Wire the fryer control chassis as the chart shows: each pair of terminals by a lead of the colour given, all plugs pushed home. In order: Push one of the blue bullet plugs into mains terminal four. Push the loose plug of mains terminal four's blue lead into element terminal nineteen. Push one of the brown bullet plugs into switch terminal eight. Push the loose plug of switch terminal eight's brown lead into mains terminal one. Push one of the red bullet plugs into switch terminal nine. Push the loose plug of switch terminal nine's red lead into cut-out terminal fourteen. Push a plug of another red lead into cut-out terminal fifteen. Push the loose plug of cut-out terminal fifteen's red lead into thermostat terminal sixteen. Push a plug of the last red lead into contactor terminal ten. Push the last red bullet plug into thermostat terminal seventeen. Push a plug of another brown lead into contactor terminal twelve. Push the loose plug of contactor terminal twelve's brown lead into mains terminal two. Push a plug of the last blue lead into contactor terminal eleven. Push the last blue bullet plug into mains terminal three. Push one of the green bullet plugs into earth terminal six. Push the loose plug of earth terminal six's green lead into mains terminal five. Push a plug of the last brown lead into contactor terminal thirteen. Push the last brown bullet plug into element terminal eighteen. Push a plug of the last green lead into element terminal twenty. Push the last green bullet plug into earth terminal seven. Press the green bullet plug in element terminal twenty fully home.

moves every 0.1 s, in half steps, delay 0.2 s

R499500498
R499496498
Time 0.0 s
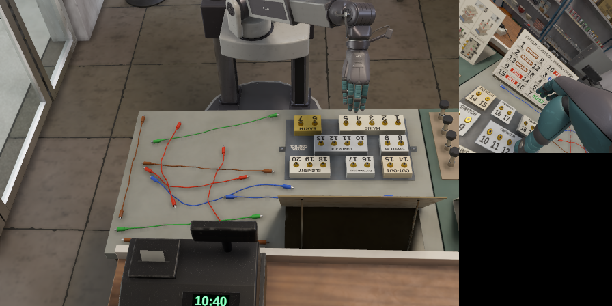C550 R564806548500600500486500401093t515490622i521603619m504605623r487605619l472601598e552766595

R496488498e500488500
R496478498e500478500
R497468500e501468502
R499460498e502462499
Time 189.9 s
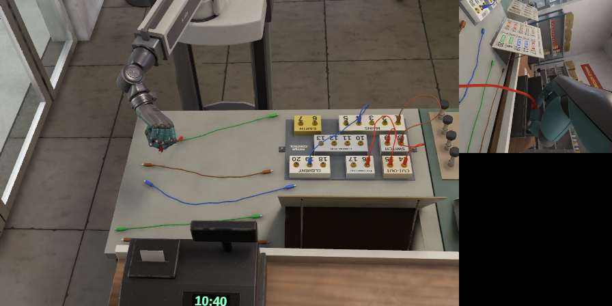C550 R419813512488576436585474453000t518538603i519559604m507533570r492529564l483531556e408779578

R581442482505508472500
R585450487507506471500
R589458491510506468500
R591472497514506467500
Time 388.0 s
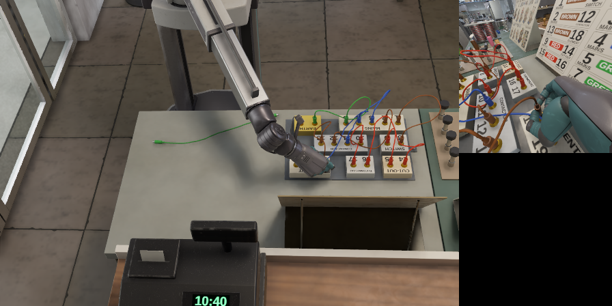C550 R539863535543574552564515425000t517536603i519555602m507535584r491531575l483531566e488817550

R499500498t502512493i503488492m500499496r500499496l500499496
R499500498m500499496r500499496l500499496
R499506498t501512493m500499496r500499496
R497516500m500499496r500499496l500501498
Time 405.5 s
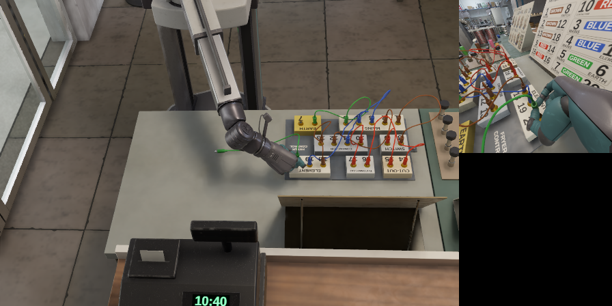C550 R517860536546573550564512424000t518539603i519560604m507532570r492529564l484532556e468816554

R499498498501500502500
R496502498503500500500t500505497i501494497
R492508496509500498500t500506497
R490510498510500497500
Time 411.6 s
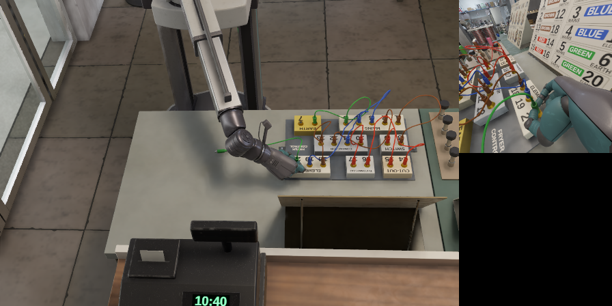C550 R517865536547570554564515425000t520537604i520558603m507532570r492528564l483531556e467821551

Rt499499500i499500501r500500499l500500501
Rt500498500l500500501
Rt499494500i499504501m500500501r500500501
Rt498491501i499508502m500500506r500501505l500500505
Rt498494500i499509502m500502511r500501505l500500509
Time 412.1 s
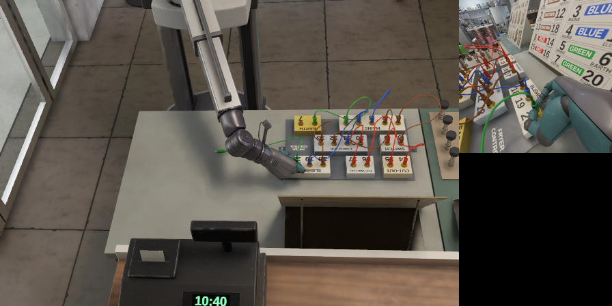C550 R517866536547570554564515425000t520535604i519560603m507532570r492528564l482531556e467821551

Rt498498500i499504501l500501510
R496496498t499500500i500501500m499503509r499502507l500501505
R487482490497502500500t499498500i500501500m499502507r499502507l500502504
R478466482496504498500r499501506l500501502
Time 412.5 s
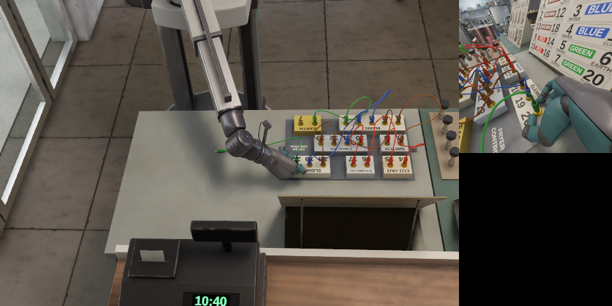C550 R517866536547570554564515425009t518528604i518568605m507534579r492529570l482531564e467822551

R474444478493506498500m500501503l500501502
R475426479489504499500r500500501l500500503
R480412485486502509500
R488408492488502520500
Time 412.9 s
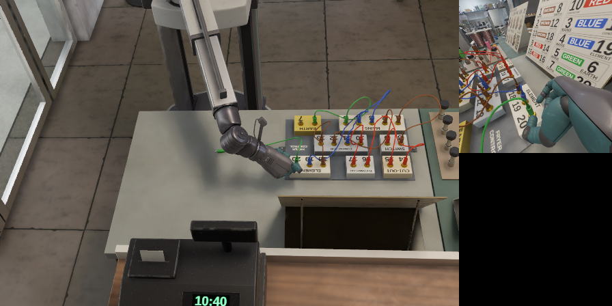C550 R514861533548571552563513423012t517526604i518569605m506535586r491531577l482532567e464815551

R492412499487504529500
R488420505487506531500
R476440515489508530500
R463462521490510532500
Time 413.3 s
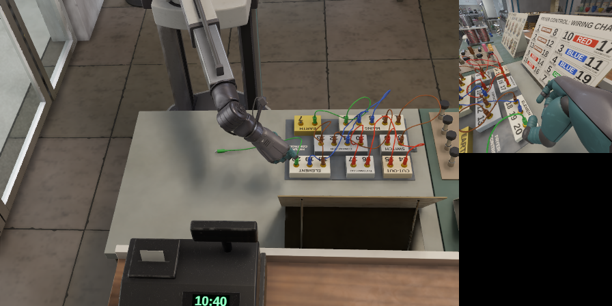C550 R510839530539582542559513420012t517526604i518570605m506536587r491531578l482532570e465794554

R454484525493512532500
R450500528496514532500
R450508528496516532500
R450510528496516532500
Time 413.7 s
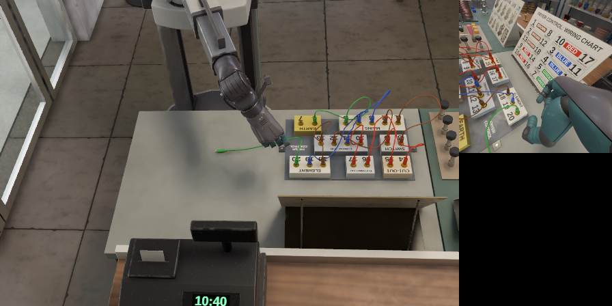C550 R503831534523591533550518415012t517526604i518570605m506536587r491531578l482532570e468779564

R452510527493514532500
R452510527493514532500
R452512527493514532500
R452514527490514532500
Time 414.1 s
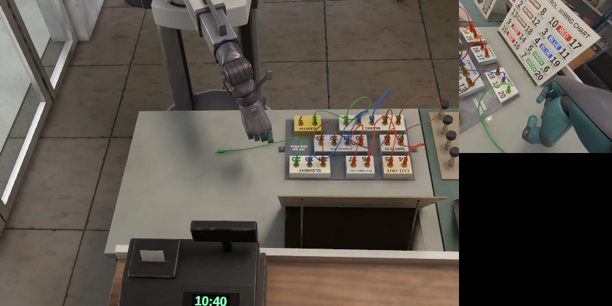C550 R490832540502596527532525409012t517526604i518570605m506536587r491531578l482532570e469777575

R452512527490514532500
R452512527488512533500
R452516527487512531500
R453518528487512531500
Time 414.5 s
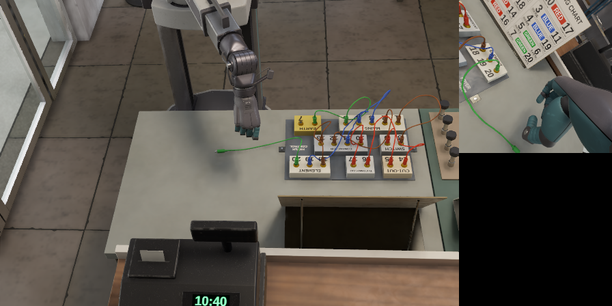C550 R479834546481596521515524404012t517526604i518570605m506536587r491531578l482532570e472778585

R450520528487510531500
R450522528486510533500
R450528528486508533500
R450536528488506533500
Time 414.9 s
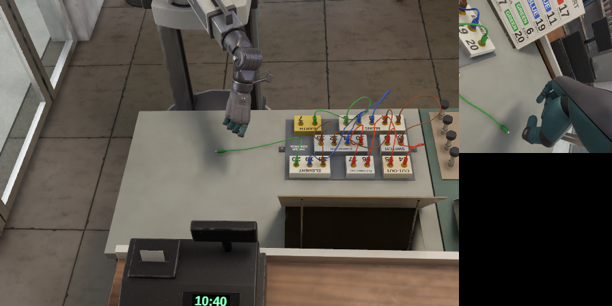C550 R468837552461591513502515401012t517526604i518570605m506536587r491531578l482532570e474784595

R458548524490504535500
R464558519490500535500
R475566513493498532500
R484568508496496527500
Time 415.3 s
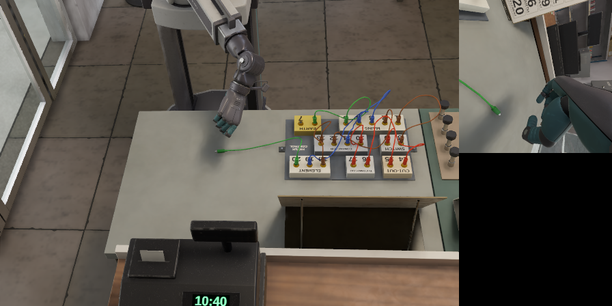C550 R457844558439579507495504400012t517526604i518570605m506536587r491531578l482532570e475796604

R490558503500496518500
R494542502502498512500
R497524500
hold
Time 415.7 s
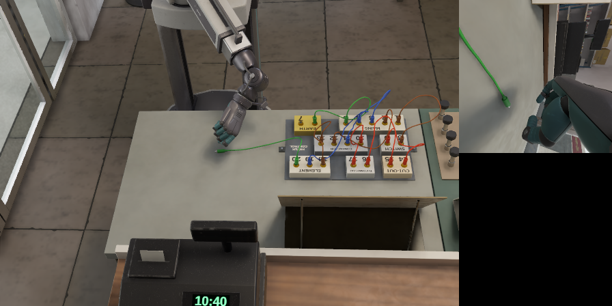C550 R452857560424566502497499400012t517526604i518570605m506536587r491531578l482532570e477813608

R497500500
hold
R499502498t500502500i500498500
R497512497t500502499i500498499
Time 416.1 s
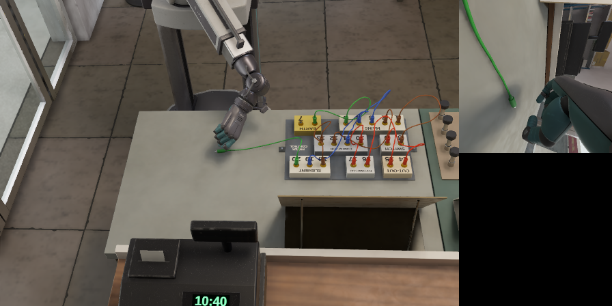C550 R452860560423564502497500400012t517526604i518570605m506536587r491531578l482532570e478816607

R495526497t500508498i501492497m500499497r500499497l501500499
R493538495t500502500i500499500m500501500r500501500l501500501
R495544494t501504499i501495499m500500499r500500498l501500500
R496542495t500498501i499502501m500501502r500500501l500500502
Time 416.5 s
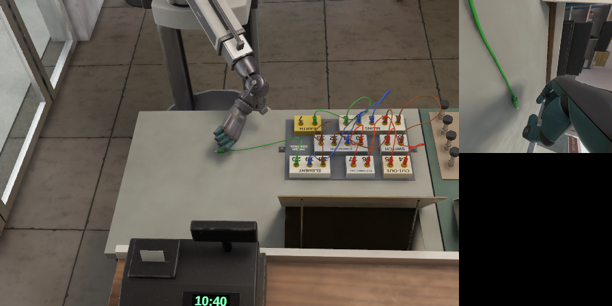C550 R452863560423564502497500400008t517529603i518566604m506536586r491531578l482532569e478818607

R497534497
R497524500i499503501
R497516500
hold
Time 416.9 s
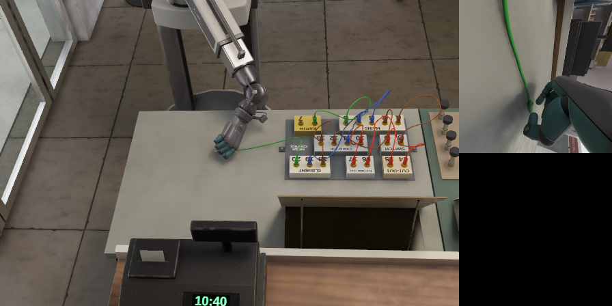C550 R451872559423564502497500400006t518530603i518565604m506536587r491531578l482532570e478826606

R499502498r500500499
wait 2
R499506498t500503500i500497500
R499508498500500497500t500505500i500496500
hold
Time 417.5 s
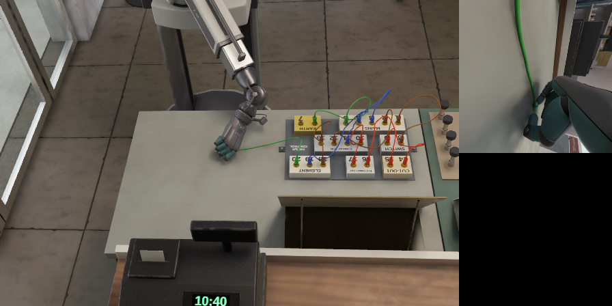C550 R451874560423564502497500400008t517529604i518566605m506537587r491531578l482532571e478827606

R499508498502500496500i501495499
hold
R498508501503500497500t501501500
R498508501502500496500t501502500
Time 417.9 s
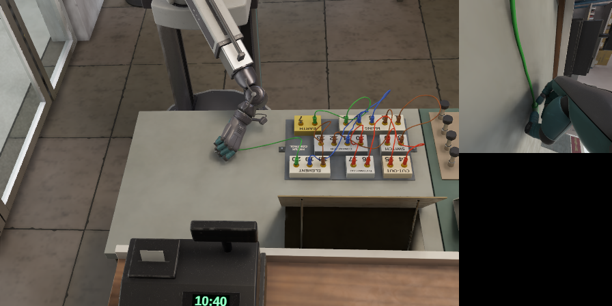C550 R451874559425566502497499400002t517534604i518565605m506536587r491531578l482532571e477827606

Rt500502500
Rt500502500
Rt500502500
hold
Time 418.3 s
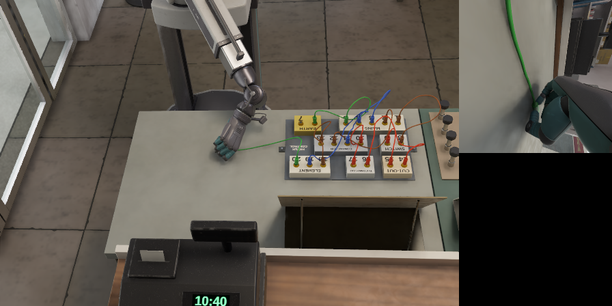C550 R451874559426567502497499400000t517535604i518565605m506536587r491531578l482532571e477827606

Rt500502500i500500501
hold
hold
R500508500503500497500t500501500
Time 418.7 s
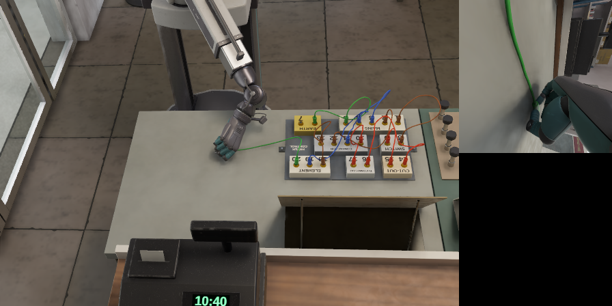C550 R451874559426567502497499400000t517537604i518565605m506536587r491531578l482532571e477827606

Rt500498499i500498499
Rt501502497i501493497m500499497r500499497l501500498
Rt501507496i502489495m500498496r500499496l502499496
R497508500t501508496i502488495m500498496r500499496
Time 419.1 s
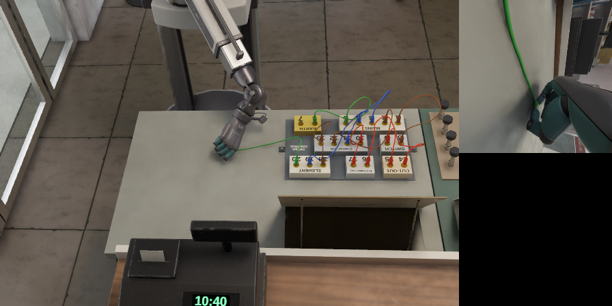C550 R451874560427568502497499400000t517537603i518566605m506536587r491531578l482532570e476826606

Rt501507497m500498496r500499496l502499496
Rm500498496r500499496l501499496
R498504501t502507496m500499496r500499496l501499496
R498500501t502508496i502490496m500499496r500499496l501499496
